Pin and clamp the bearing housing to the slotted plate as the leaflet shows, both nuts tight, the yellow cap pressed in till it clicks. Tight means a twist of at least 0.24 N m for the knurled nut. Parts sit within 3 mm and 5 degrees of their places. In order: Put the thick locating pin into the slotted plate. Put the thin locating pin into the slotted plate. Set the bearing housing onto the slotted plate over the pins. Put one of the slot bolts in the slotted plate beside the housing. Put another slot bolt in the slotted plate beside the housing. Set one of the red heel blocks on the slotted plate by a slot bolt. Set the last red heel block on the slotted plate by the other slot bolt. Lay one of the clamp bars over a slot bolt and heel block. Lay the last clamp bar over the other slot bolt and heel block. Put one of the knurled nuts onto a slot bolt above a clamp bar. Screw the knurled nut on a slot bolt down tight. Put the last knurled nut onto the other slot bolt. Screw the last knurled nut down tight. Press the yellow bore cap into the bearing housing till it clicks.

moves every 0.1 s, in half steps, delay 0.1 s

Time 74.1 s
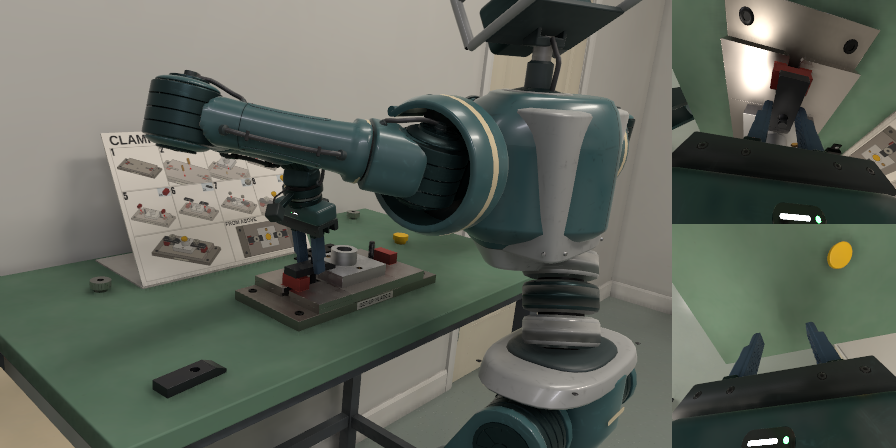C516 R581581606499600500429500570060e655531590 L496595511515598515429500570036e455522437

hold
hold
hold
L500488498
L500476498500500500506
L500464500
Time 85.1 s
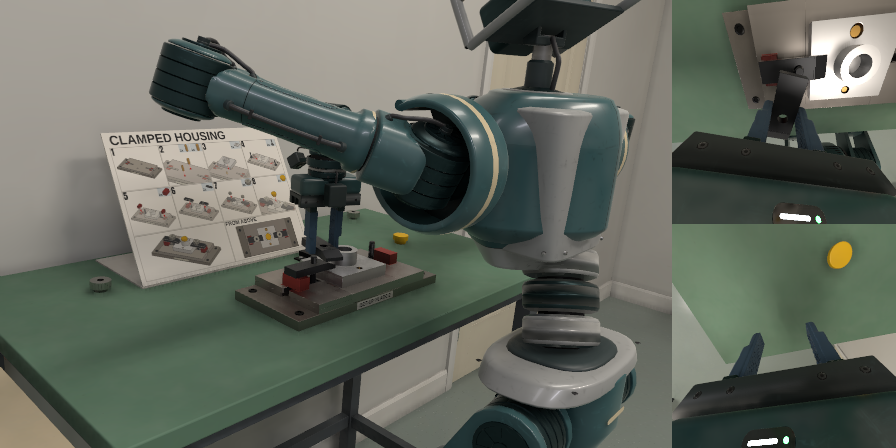C516 R581581606500600500429500570060e654530590 L502583502500600499592500540032e458511443

L551498586502570498500e519498606
L551498586502570498500e527500603
L548498584502570500500e530506597
L548498584502570500500e533510590
L548500580502568500500
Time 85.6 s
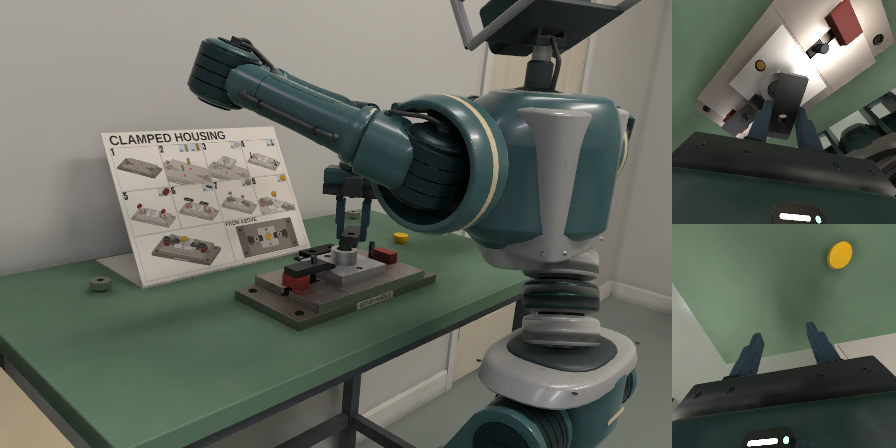C516 R581581606500600500429500570060e654530590 L515583523500600500597500477032e463510471

L545500574502564500500
L537506559500552500500
L524514543500536500500
L514518524502518500500
L505516509502506500500
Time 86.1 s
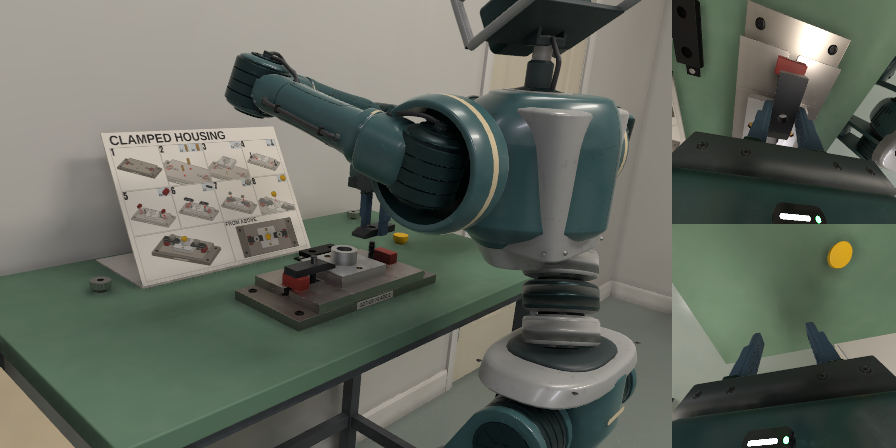C516 R581581606500600500429500570060e654530590 L526585540500600499574500432032e472515489

L500510500
hold
L498498500500500500500
hold
hold
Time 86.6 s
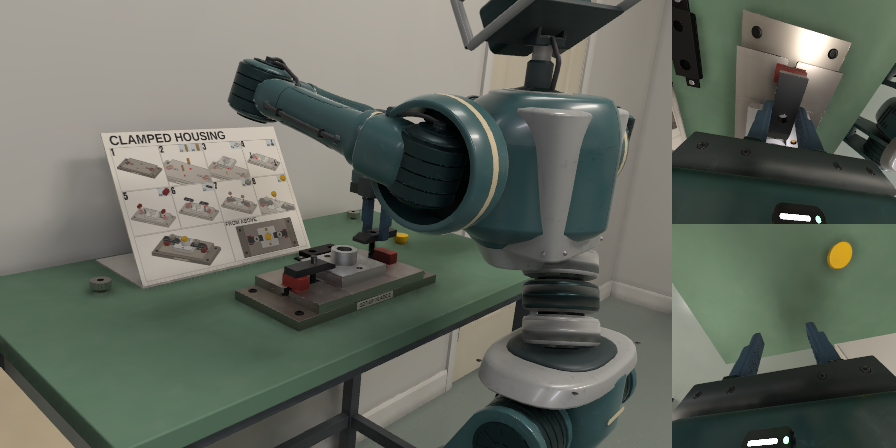C516 R581581606499600500429500570060e655530590 L526587541500600500572500430032e473516490

L502500500
L502504498
L502508498
L500510500
L500514500
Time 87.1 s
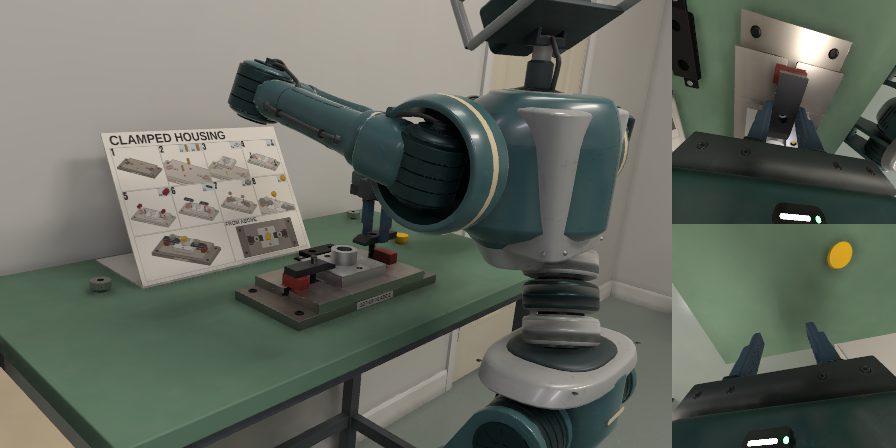C516 R581581606499600500429500570060e655530590 L527589541500600500572500430032e473517490

L500520500
L500522500
L500520500
L500518500
L500516500
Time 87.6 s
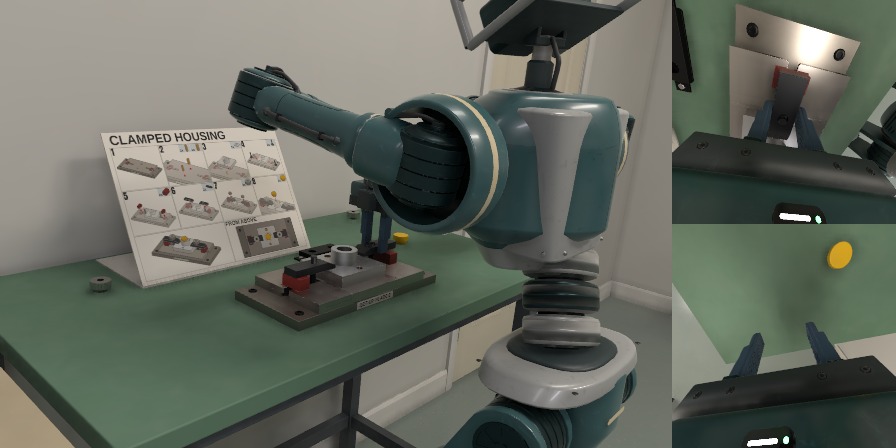C516 R581581606499600500429500570060e655530590 L527594541500600500572500430032e473520491

hold
L500502500
hold
hold
L500504500500500500514
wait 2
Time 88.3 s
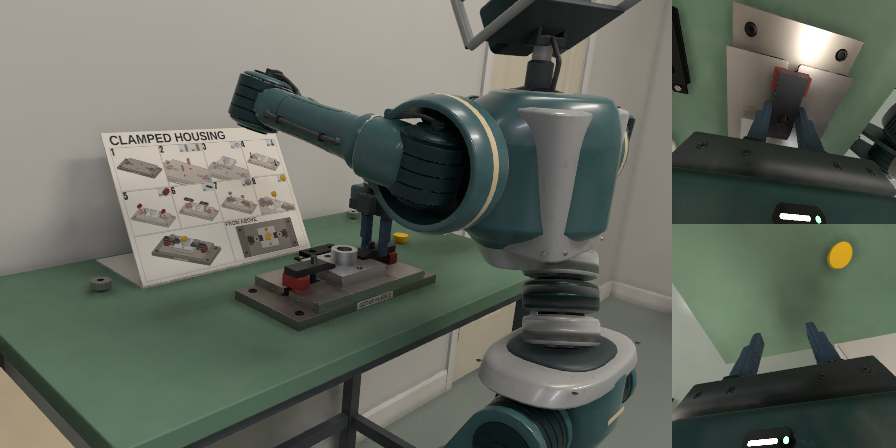C516 R581581606499600500429500570060e655530590 L527596541500600500571500430037e473521491

hold
hold
hold
L500488500
L500472500500500500510
L498448498
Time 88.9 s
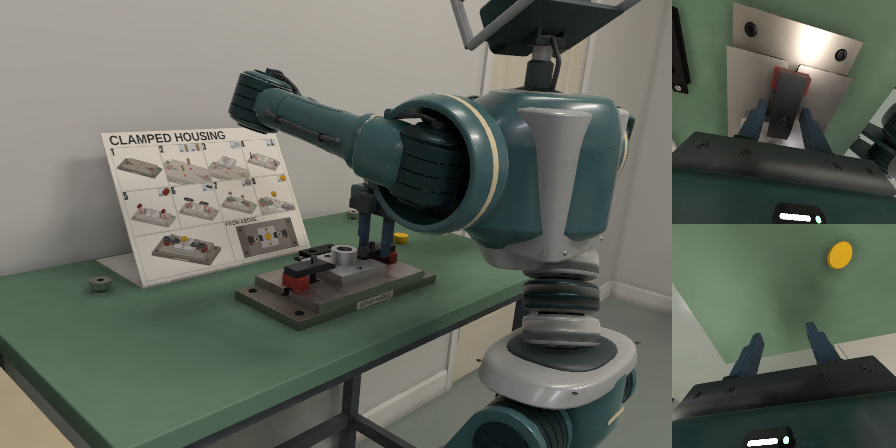C516 R581581606500600500429500570060e655530590 L527594541500600500572500430046e473521491

L493428497
L475418494500494500500
L454422486498488500500
L426444478498482500500e471470439
L407466475500478500500
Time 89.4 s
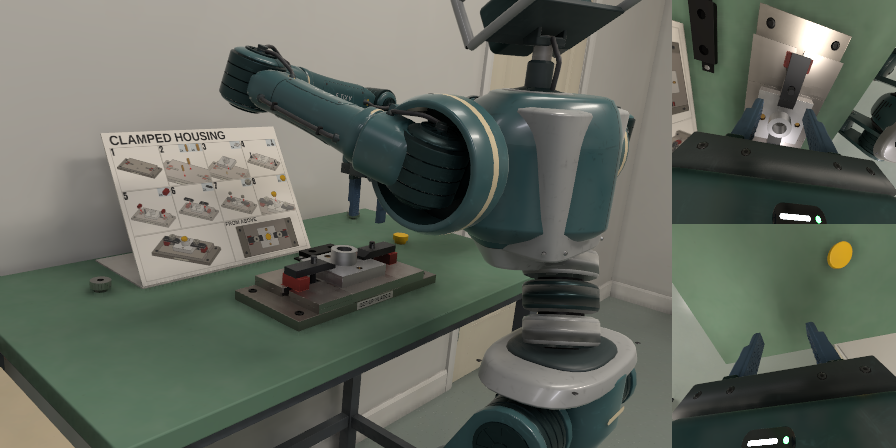C516 R581581606499600500429500570060e655530590 L520576539500600500575500434056e470512485

L395486471500476500500
L393496469500474500500
L391500469500472500500
L391500469498472500500
L393500469498474500500
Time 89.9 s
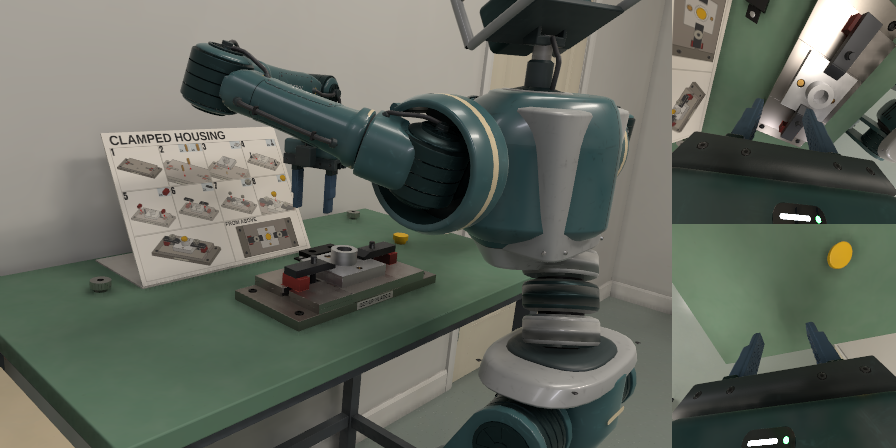C516 R581581606499600500429500570060e655530590 L492573532501600500589499454056e461512465

L393502469500474502500e487506439
L391502469500474502500
L393498469500474500500
L391500469500474500500
L393500469500474500500
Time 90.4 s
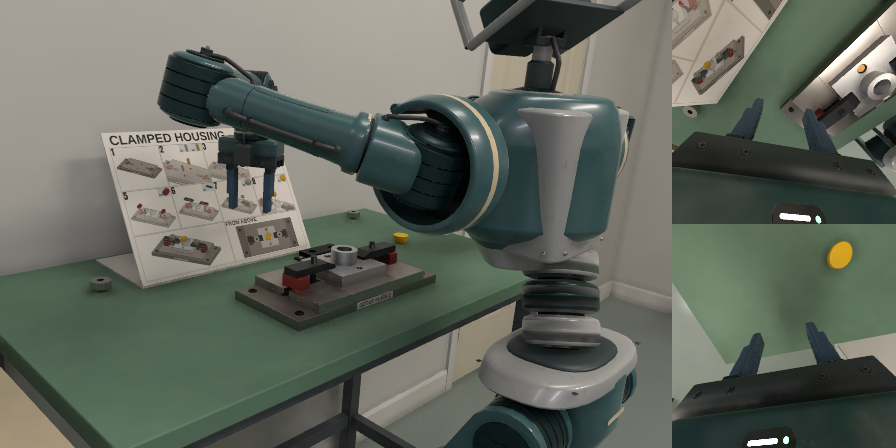C516 R581581606499600500429500570060e655531590 L463573524501600500597499476056e457515450

L395500471500474502500
L393500471498474502500
L391500469498474500500e499502496
L393500469500474500500
L393498471500474502500
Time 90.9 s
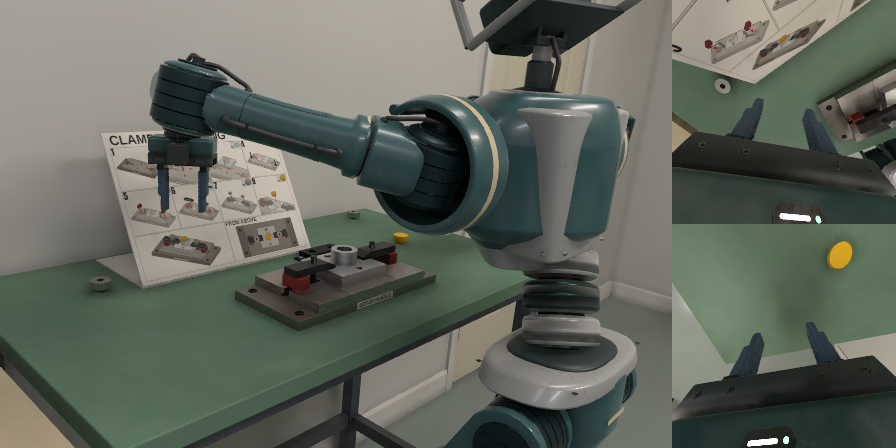C516 R581581606499600500429500570060e655531590 L434573516501600500600499500056e456517444

L393502471500474502500
L397510472500474502500
L403522473500476502500
L424540481500482502500
L450558489500488502500
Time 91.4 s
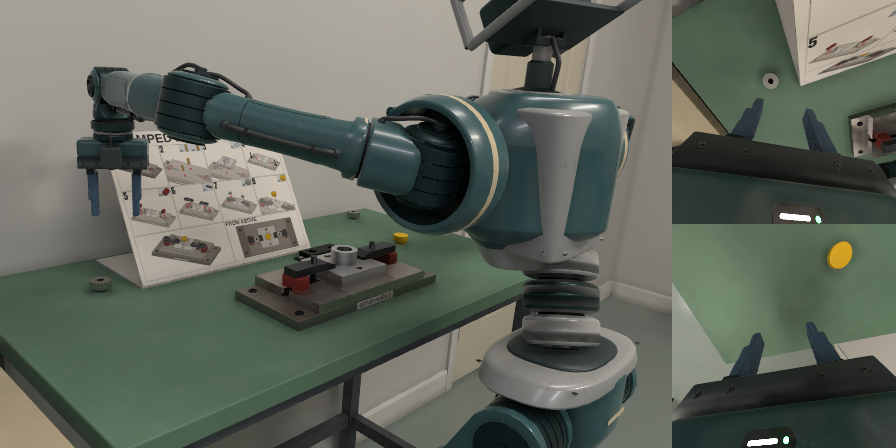C516 R581581606499600500429500570060e655531590 L407576509500600500597500523056e456521450

L475576495
L490584501
L498578502
L500564502
L500544500
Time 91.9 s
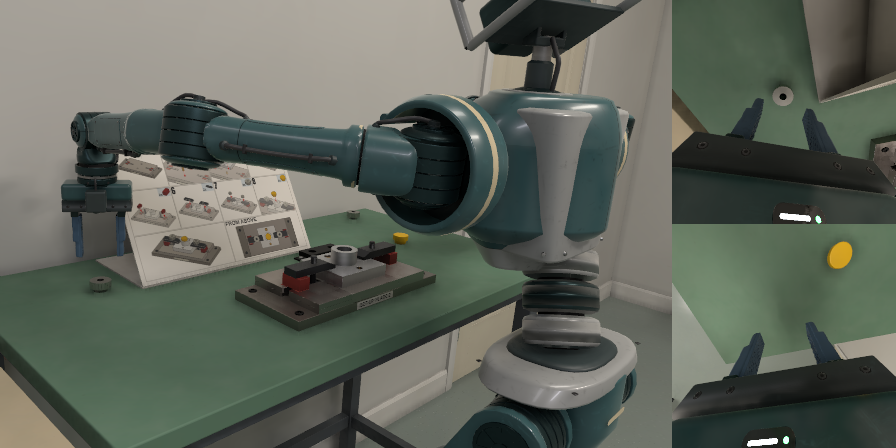C516 R581581606499600500429500570060e655531590 L403595508500600500597500526056e455530454

L498528500
L500512500
L500504502
hold
hold
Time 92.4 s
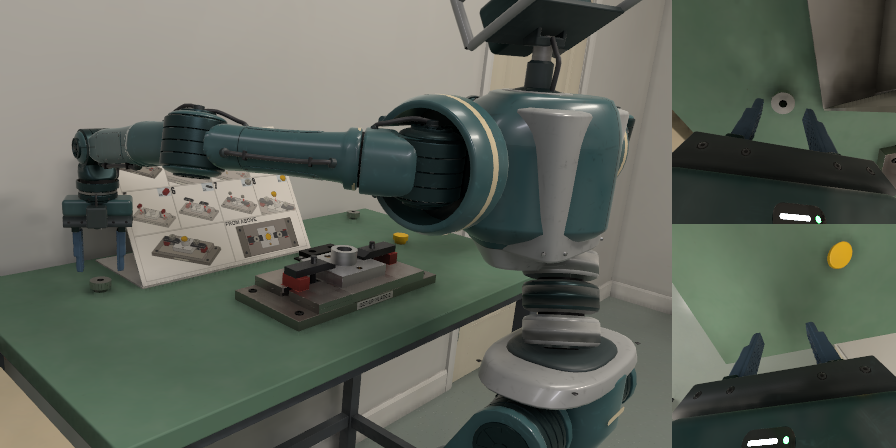C516 R581581606499600500429500570060e655531590 L403600508500600500597500526056e455533455

L500514500
L500526498
L500534498
L500532500
L500528500
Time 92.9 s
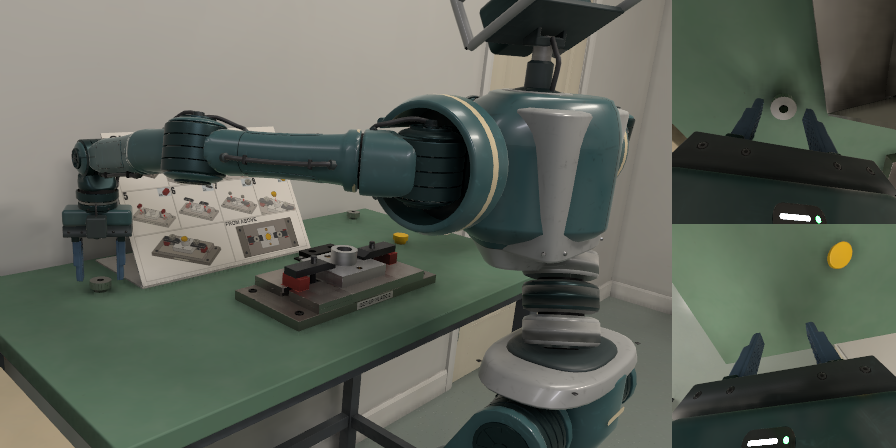C516 R581581606499600500429500570060e654531590 L403606508500600500597500526056e455536456

L500520500
L500510500
hold
hold
L500500500498498500468
hold
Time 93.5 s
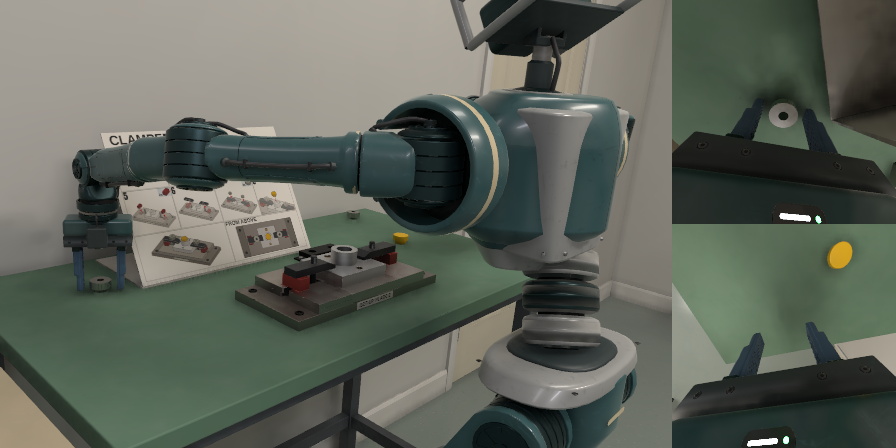C516 R581581606499600500429500570060e655531590 L403609508500600500597500526056e456538457

L500500500500500500500
hold
hold
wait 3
L500488498
L503472495500496500500
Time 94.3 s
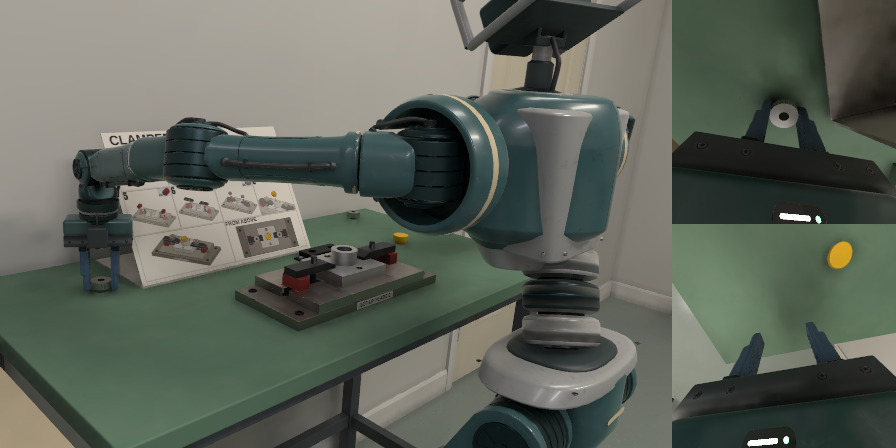C516 R581581606499600500429500570060e655531590 L403609508500600500596500526035e456538457

L516446486500488500500
L534426473500478498500e496446430
L551416460500466498500
L566420456500458498500
L581432456500452498500
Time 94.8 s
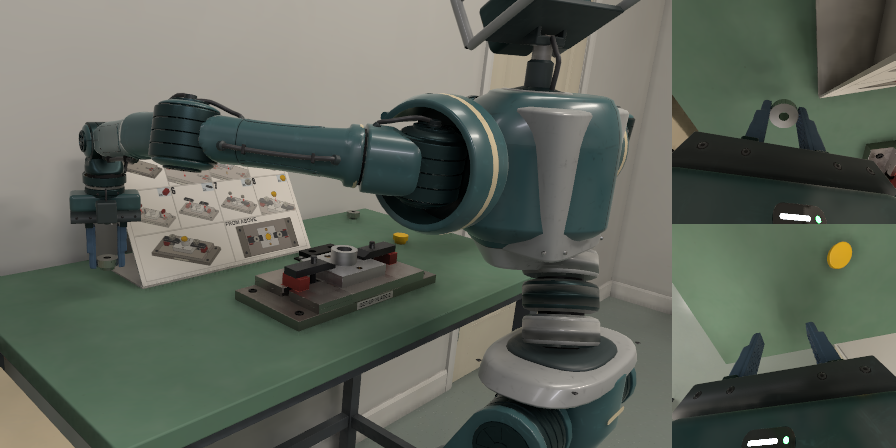C516 R581581606499600500429500570060e654530590 L409595503500600500591500541035e455528443

L591444459500448498500
L602464465500442498500
L607482474500440498500
L613494488500438498500
L617498499500438498500e510494472
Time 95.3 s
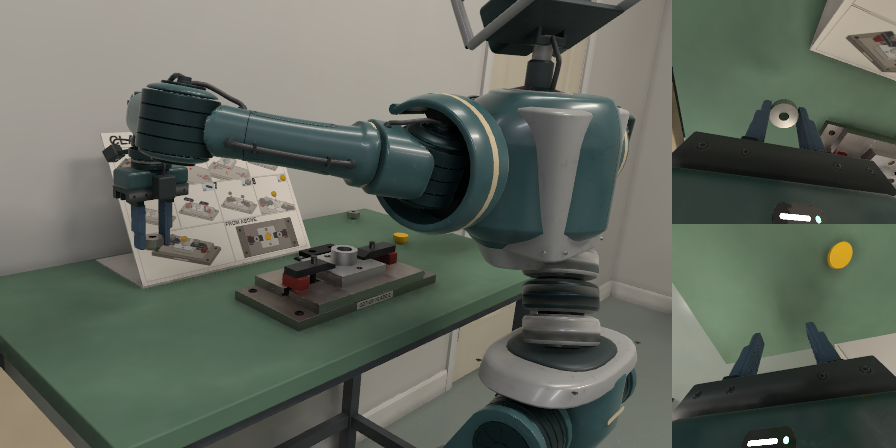C516 R581581606500600500429500570060e655530590 L433583493500600500562500579035e458523421

L617500510500438498500e505488493
L614500518500438498500
L611500528500438498500
L610500537500438498500
L609500543500438498500
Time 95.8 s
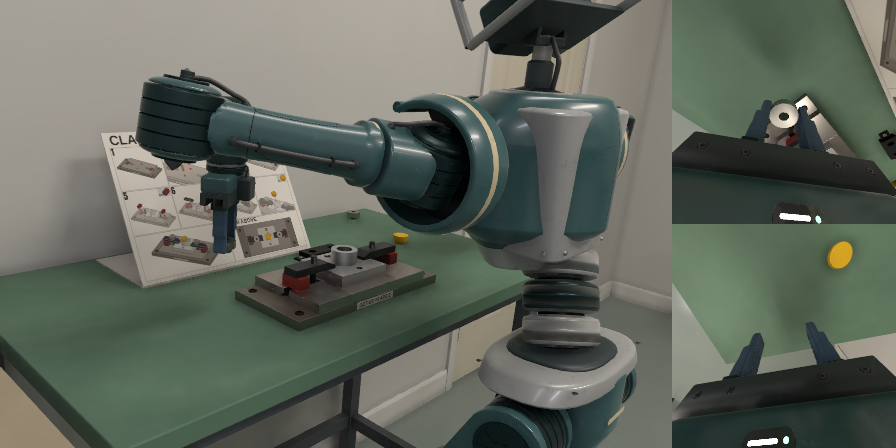C516 R581581606500600500429500570060e654530590 L462582495500600501510500600035e459521419

L606498547500438498500e489474576
L600500550500438500500e493468590
L595500553500442500500e498468595
L577506545500452498500
L555512532500466498500
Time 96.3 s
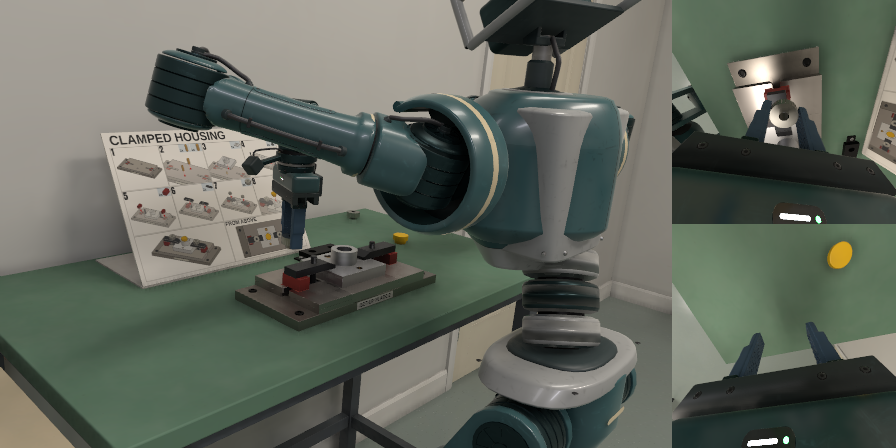C516 R581581606500600500429500570060e654530590 L489582507499600500456500590035e457514440

L529518518502480498500
L511518508
L502512502500498500500
hold
L500500500
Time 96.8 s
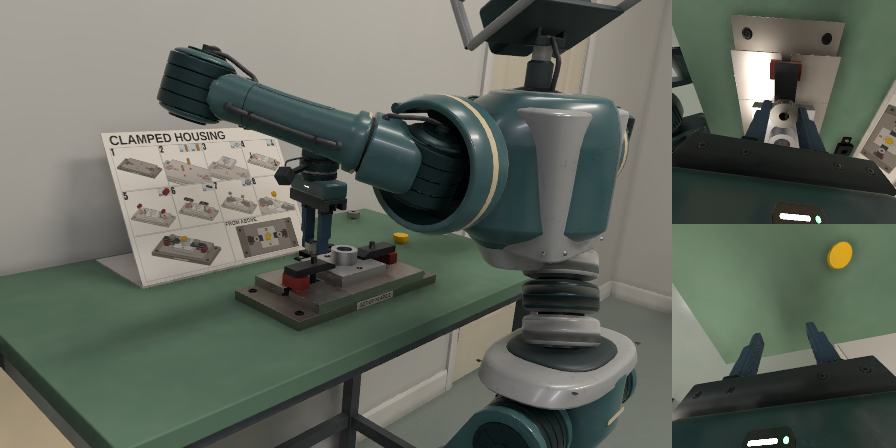C516 R581581606500600500429500570060e654530590 L497586512500600500442500581035e457514449

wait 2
L498502500
L498506500
L498508500
L500510500
L500514500
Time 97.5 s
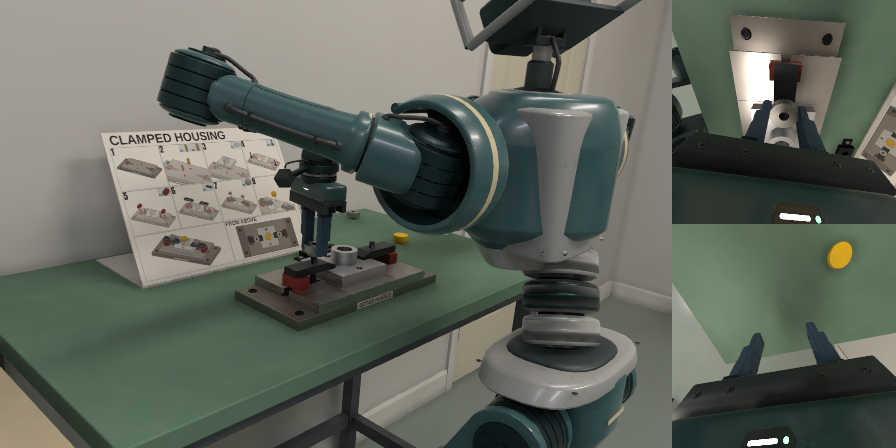C516 R581581606499600500429500570060e655530590 L497587512500600500442500581035e457514450

L500514500
L500508500
L500504500
hold
hold
L500504500500546500500
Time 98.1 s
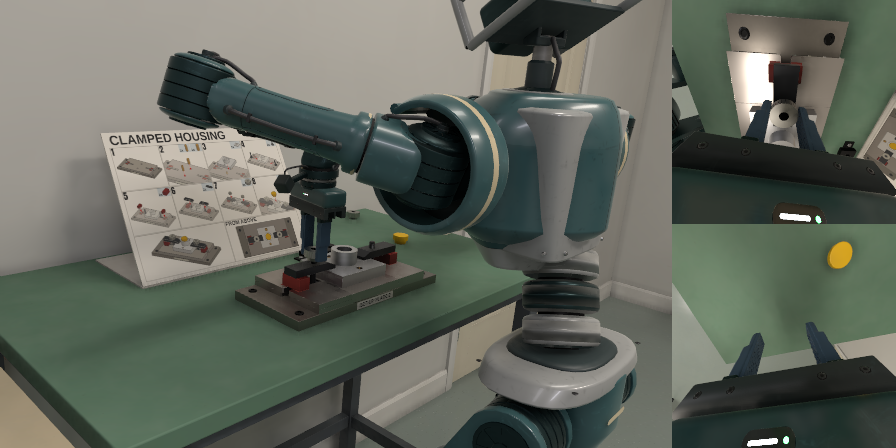C516 R581581606499600500429500570060e655530590 L497590512500600500442500581035e457515450

L500504500500592500500e500504502
L500504500500614500500
L500504500500612500500
L500504500500614500500e498506500
L500504500500614500500
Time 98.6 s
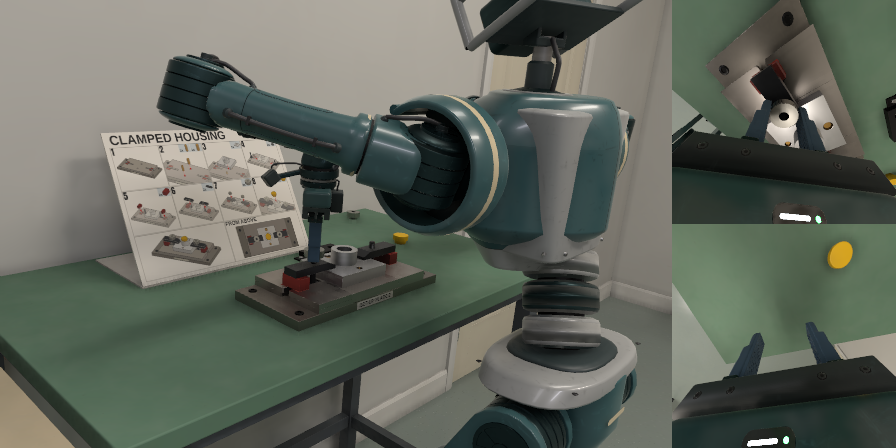C516 R581581606499600500429500570060e655531590 L497590512500600500510500600035e457517450

L500504500500616500500
L500504500500616500500
L500504500500614500500e500504500
L500504500500614500500
L500504500500616500500
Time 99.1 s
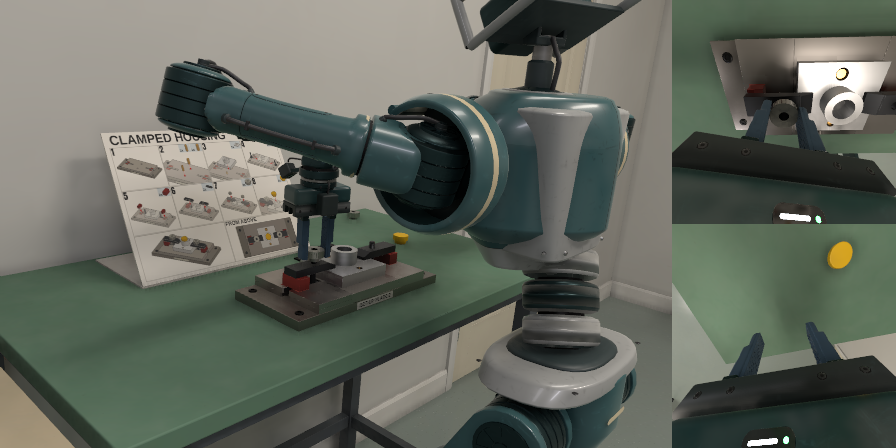C516 R581581605499600500429500570060e655531590 L497590512500600500590500543035e456518450

L500504498500616500500e500502500
L500504498500616500500
L500502500500614500500
L498502500498614500500
L498502500500616500500
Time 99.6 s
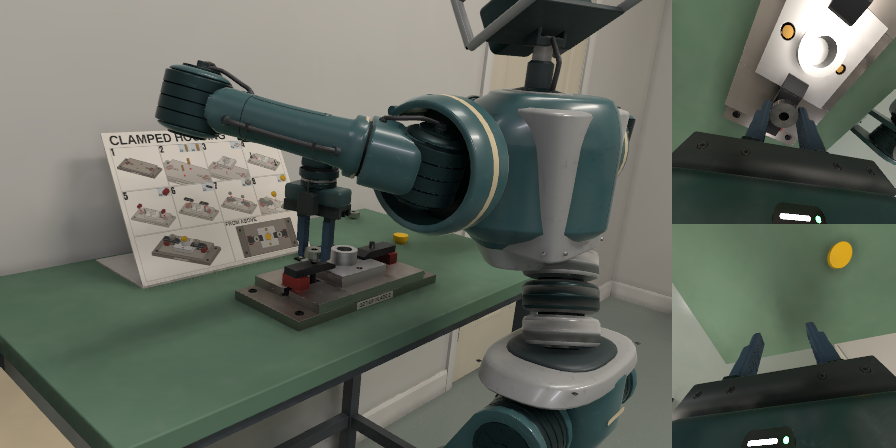C516 R581581606499600500429500570060e655531590 L497590512500600500583500445035e456519450

L498502500500614500500e500502500
L498502500500614502500
L498502500500614502500
L498502500500614500500e500506502
L498502500500614500500
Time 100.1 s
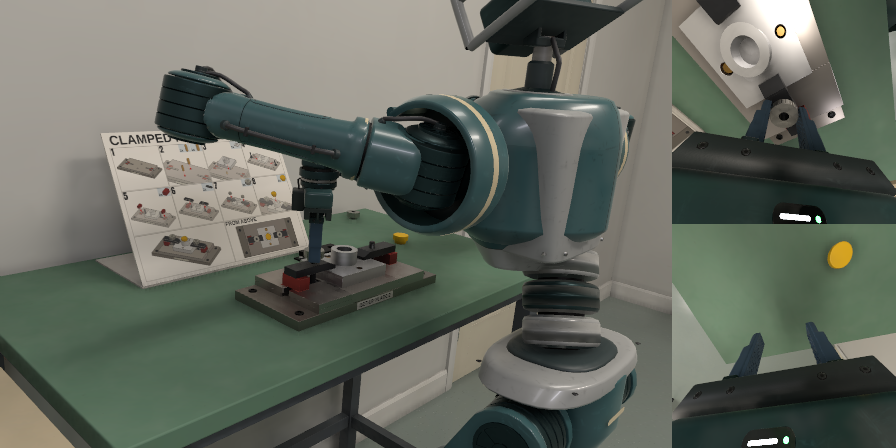C516 R581581606499600500429500570060e655531590 L497590512500600500494500400035e456521450

L500502500500614500500
L500502500500612500500e500500500
L500502500500614500500
L500502500500614500500
L498502500500614500500
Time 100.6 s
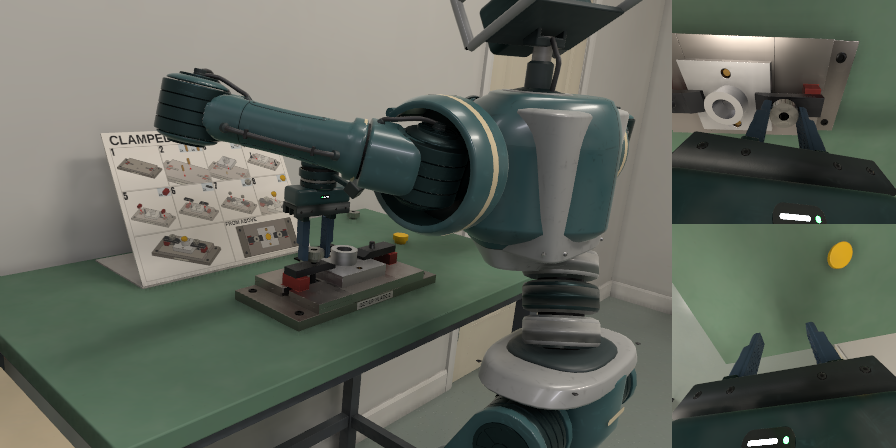C516 R581581606499600500429500570060e654531590 L497590512500600500412500453035e456521449

L498502500500612500500e500500500
L498502500500608502500
L500502500500568502500
L498502500500528502500
hold
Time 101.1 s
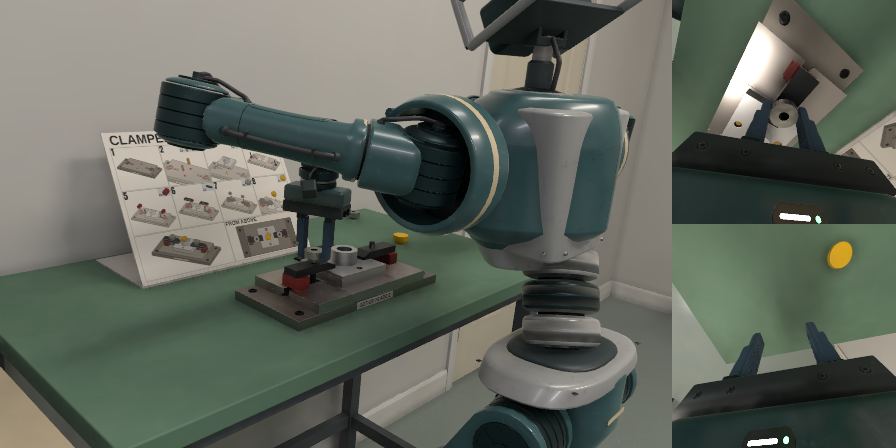C516 R581581606499600500429500570060e655531590 L497590512500600500408500540035e455523449

hold
L498502500500498500515
L498502500500498500513
hold
hold
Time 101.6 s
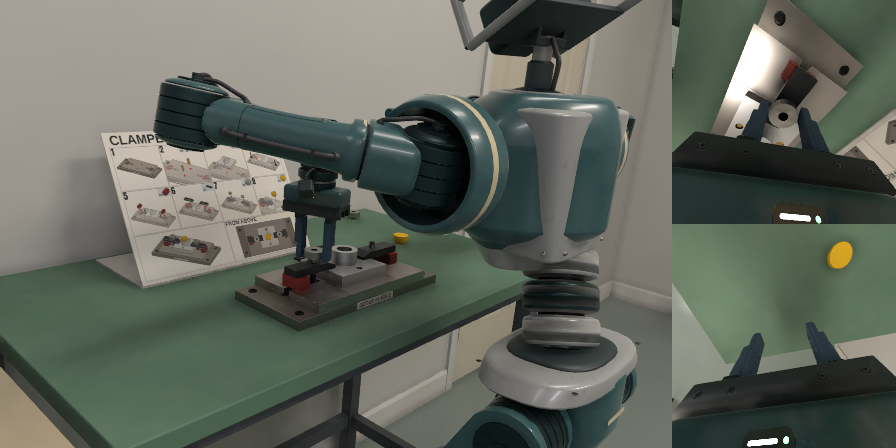C516 R581581606499600500429500570060e655531590 L497590512501600500409500542046e455523449

L502500500500492502500
L500500500500454500500
L500500500500412500500
L500500500500390500500e503490504
L500500500500386500500
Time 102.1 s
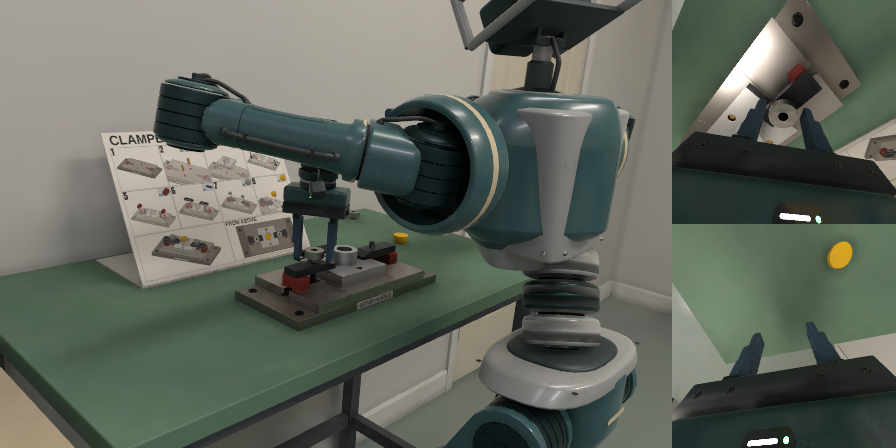C516 R581581606499600500429500570060e655531590 L497590512500600500401500511048e455523449

L500498502500386500500
L500500500500384500500
L500500500500384500500e500494500
L500500500500386500500
L500500500500386500500
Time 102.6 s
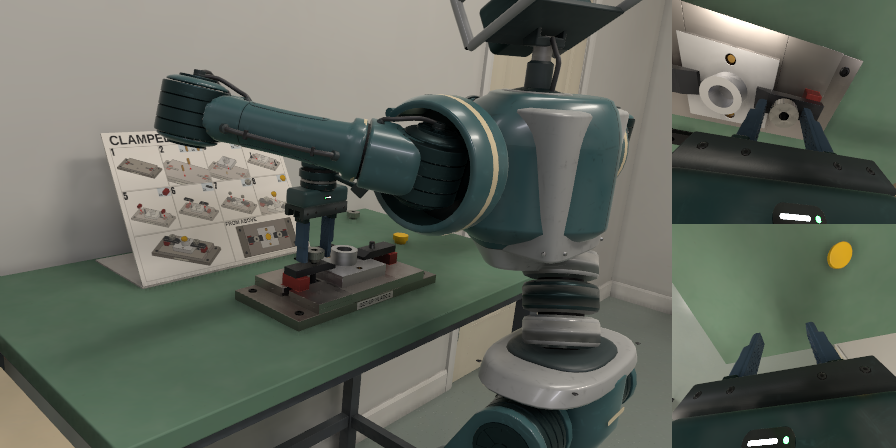C516 R581581606499600500429500570060e654531590 L497590512500600500440500420048e456521450

L500500500500384500500e500496500
L500500500502386500500
L502500500502386500500
L502500500500386500500e500494498
L500500500500388500500
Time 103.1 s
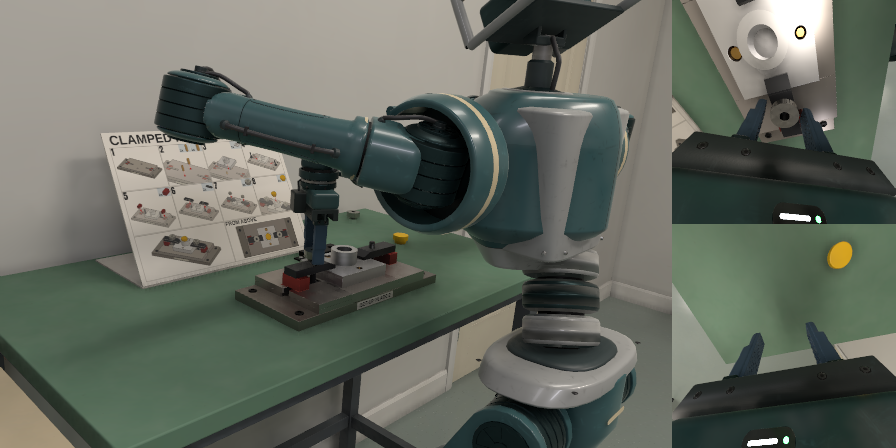C516 R581581606499600500429500570060e655530590 L497590512500600500539500408048e456521450

L498500500500386500500
L500500500500386500500e500492498
L500500500500384500500
L500500500500386500500
L500500500500384500500e502494502
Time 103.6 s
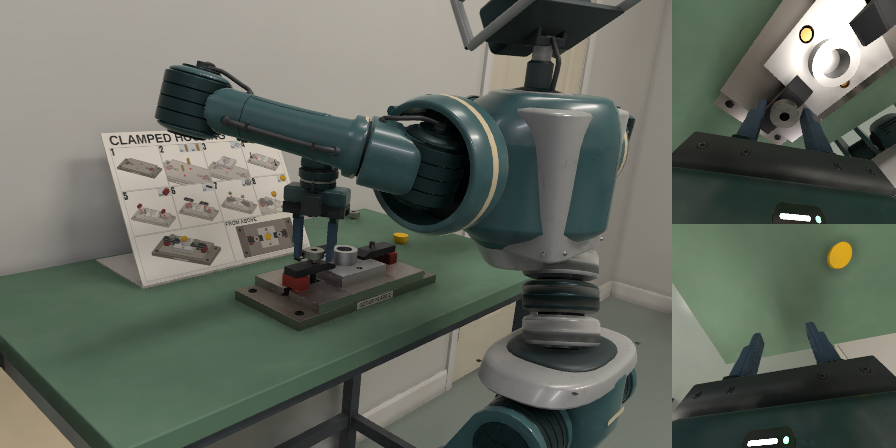C516 R581581606499600500429500570060e655530590 L497590512500600500599500486048e456519450

L500500500500384500500
L500500500500386502500
L500500500500386500500e502492502
L500500500500386500500
L500500500500386500500
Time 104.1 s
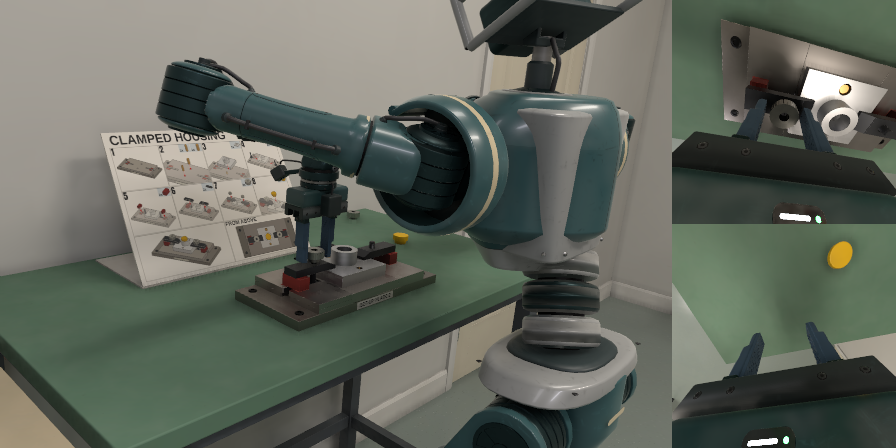C516 R581581606500600500429500570060e655531590 L497590511500600500562500579048e456517450

L500500500500386500500
L500500500500386500500e502490502
L500500500500384500500
L500500500500392500500
L500500500500430500500
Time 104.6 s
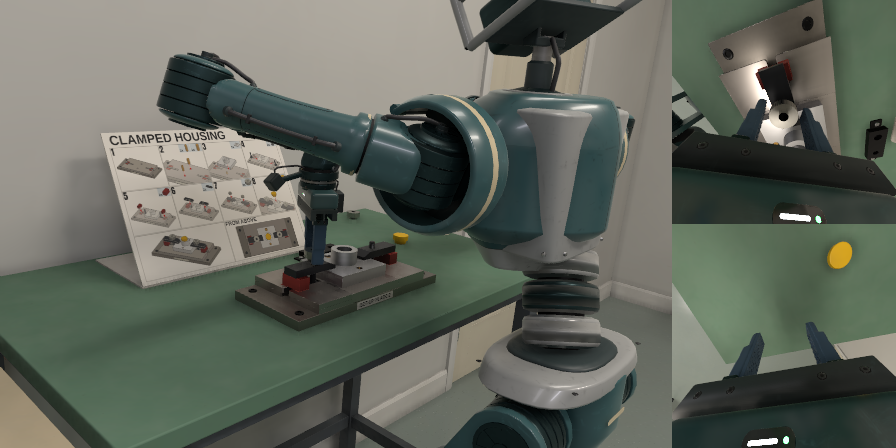C516 R581581606499600500429500570060e654531590 L497590512500600500464500593048e457516450

hold
L500500500500496500500
hold
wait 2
L502498500500500500474
hold
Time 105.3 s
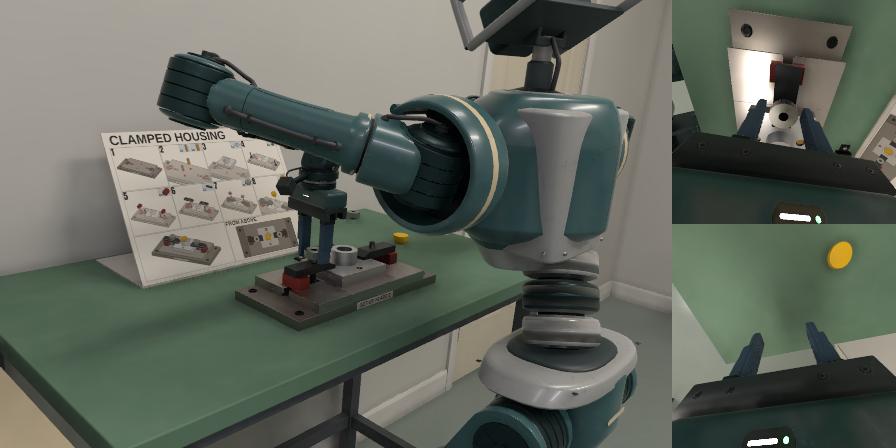C516 R581581606499600500429500570060e654531590 L497590512500600500437500578048e457516450

hold
hold
L500500502500508500500
L500500502500548500500
L500500500500590500500e500502500
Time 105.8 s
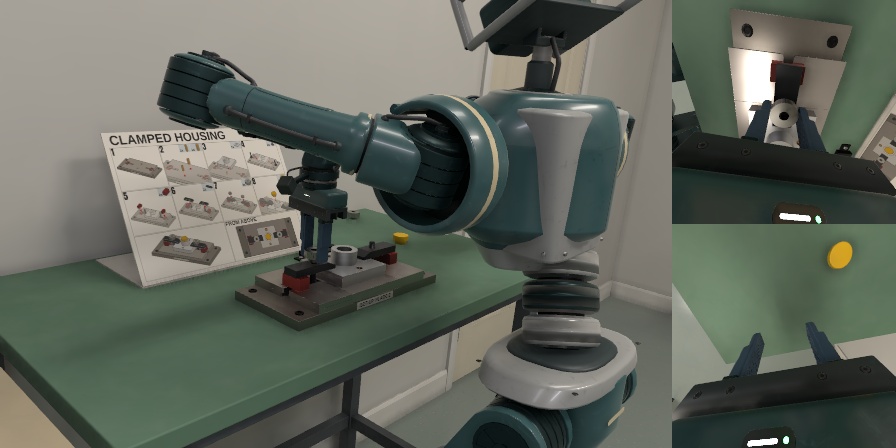C516 R581581606499600500429500570060e654531590 L497590512500600500439500579036e457516450

L500500500500610500500
L500500500500614500500
L500500500500616500500e498504498
L500500500500614500500
L500500500500616500500
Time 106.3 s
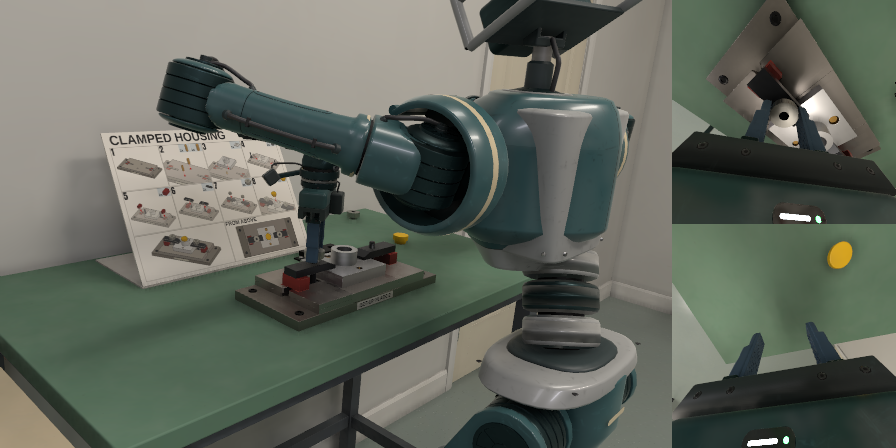C516 R581581606499600500429500570060e655531590 L497590512500600500526500596036e457517450

L500500500500616500500
L500500500500616500500e500502498
L500500500500614500500
L500500502500614500500
L500500500500616498500
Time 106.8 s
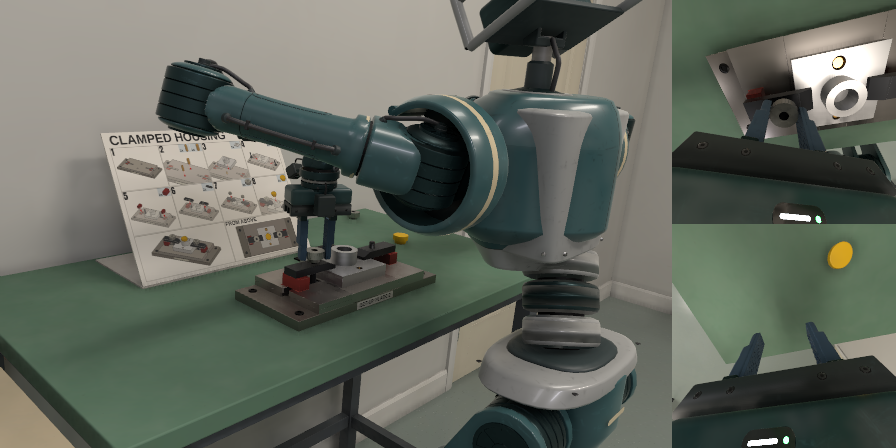C516 R581581606500600500429500570060e655531590 L497590511500600500597500526036e456518450

L500500500500614498500e500502500
L500500500500616500500
L500500500500614500500
L500498500500614500500
L500498500500616500500e500500498
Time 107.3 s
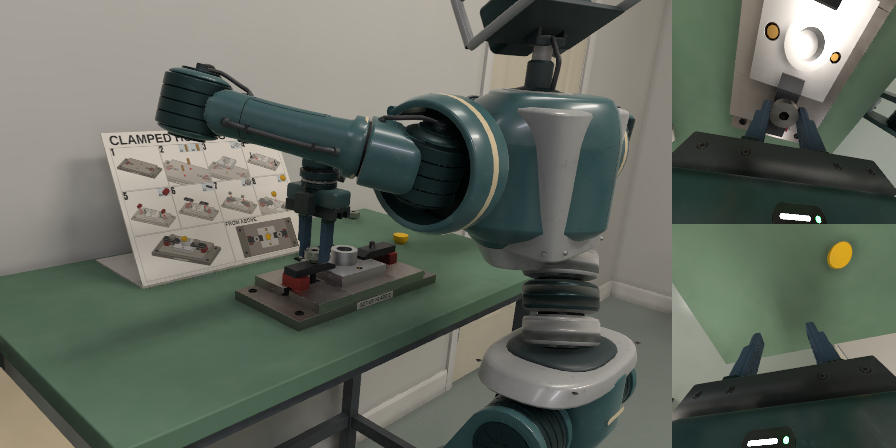C516 R581581606499600500429500570060e655530590 L497590512500600500571500430036e456520450

L500498500500614500500
L500498500500614500500
L500500500500616500500
L500500500498614500500e501500504
L500498500498614500500
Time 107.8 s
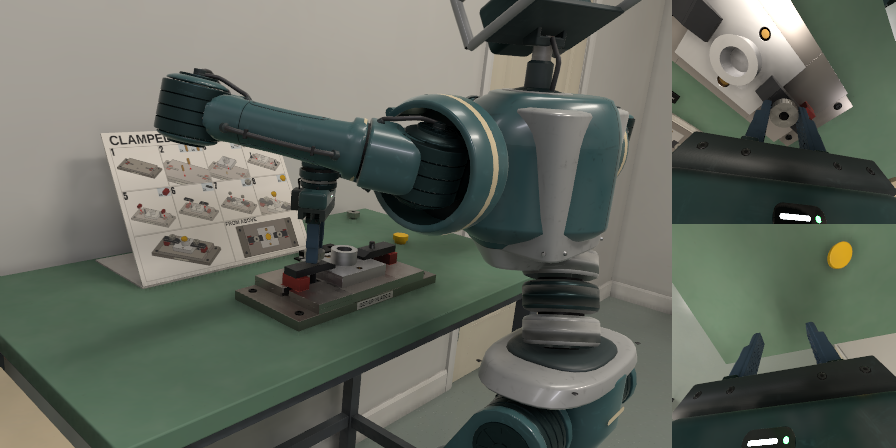C516 R581581606500600500429500570060e655530590 L497590512500600500474500403036e456522450

L500498500500616500500
L500498500500616500500
L500498500500614500500e500502500
L500498500498616500500
L500498500500614500500e503498504
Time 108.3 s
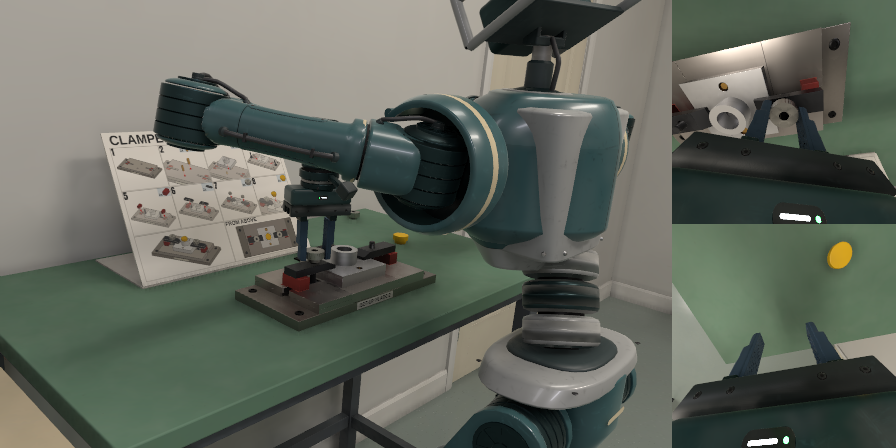C516 R581581606499600500429500570060e655530590 L497590512500600500404500473036e455523450

L500498500500608500500
L500498500500568500500
L500498500500526500500
hold
hold
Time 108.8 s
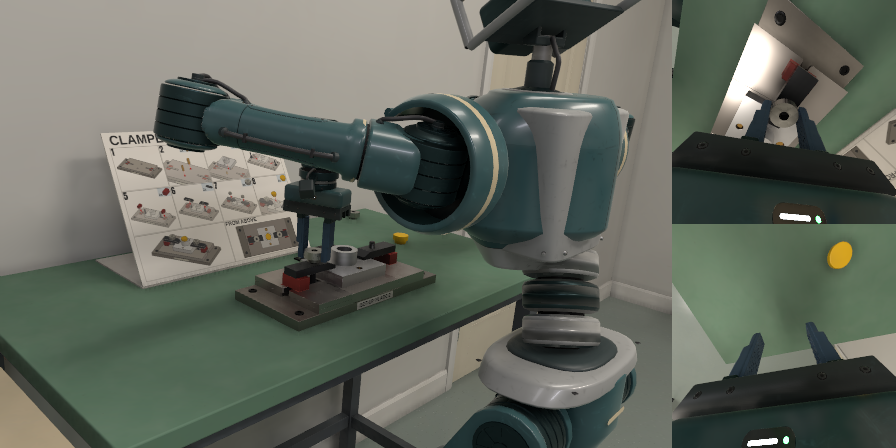C516 R581581606500600500429500570060e655530590 L497590512500600500410500543036e455523450

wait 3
L500496500
hold
hold
L500496500500500500514
L500496500500500500513
L500498500
hold
L500502500500476500500
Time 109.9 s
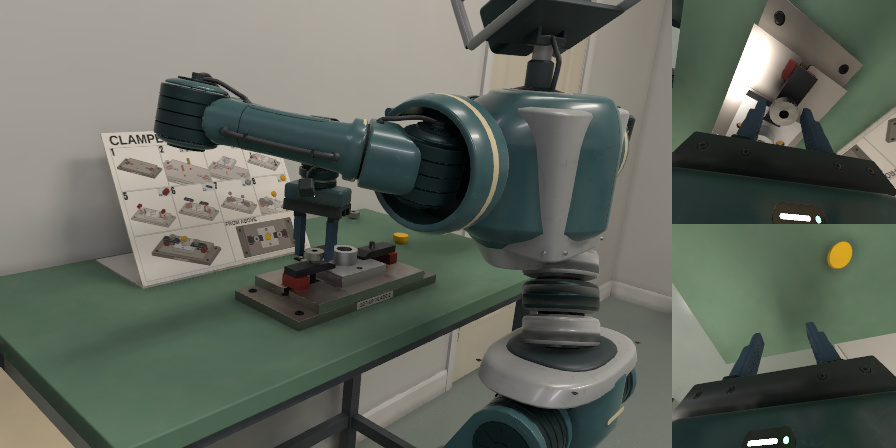C516 R581581606499600500429500570060e655530590 L497590512500600500410500543049e455523449

L500500500500432500500
L500500500500398500500e503494504
L500500500500386500500
L502500500500384500500
L502500500500384500500e500494500
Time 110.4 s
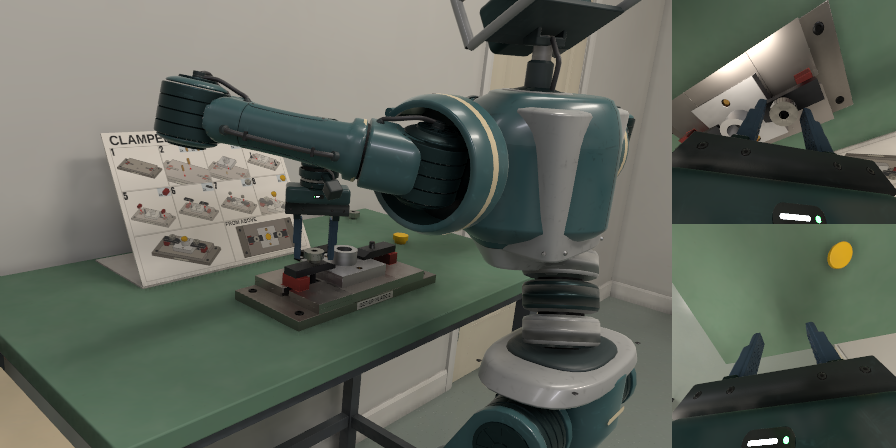C516 R581581606500600500429500570060e655530590 L497590512500600500402500482049e455522450

L500500500500384500500
L500500500500386500500
L500500500500388500500e500494498
L500500500500386500500
L500500500500384500500
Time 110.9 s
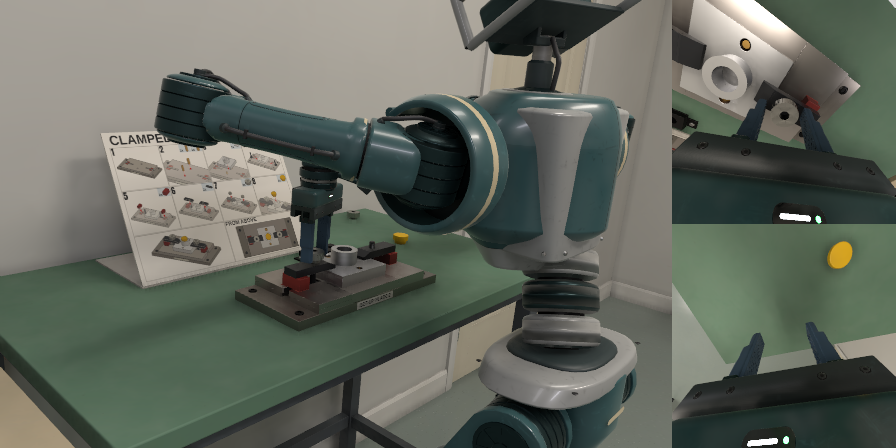C516 R581581606499600500429500570060e655531590 L497590512500600500466500406049e456521450

L500500500500386500500e500494498
L500500500500386500500
L500498500500384500500
L500500500500384500500e502492502
L500500500500384502500
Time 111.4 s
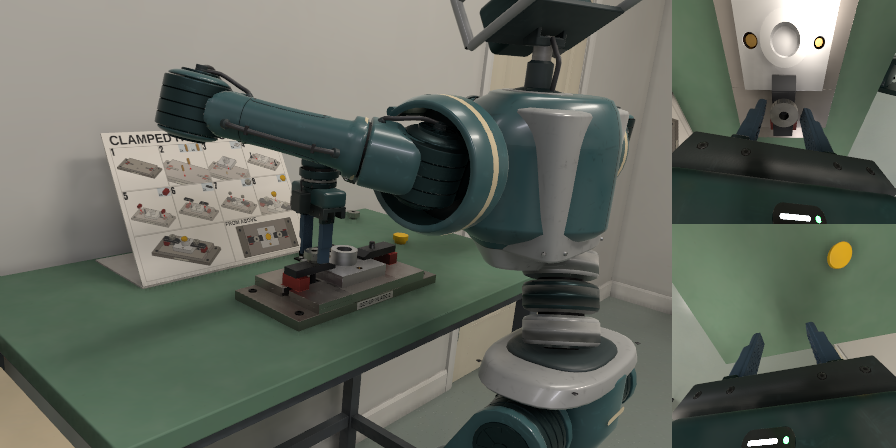C516 R581581606499600500429500570060e655531590 L497590512500600500564499423049e456520450

L500500500500386502500
L500500500500386500500
L500500500502388500500e502490498
L500500500500384500500
L500500500500384500500
